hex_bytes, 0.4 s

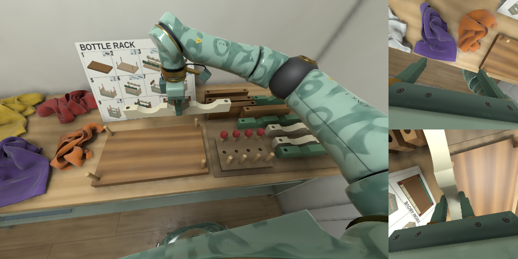R -54 317 332, -1 100 -1, 10 0 -100, 26. L -516 175 169, 0 100 0, 98 0 20, 110. Base. Camera 444, 0 80 61, 100 0 0

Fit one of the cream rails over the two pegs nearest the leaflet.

3D788184C7F38127E9FEE800800800800800800000800800800
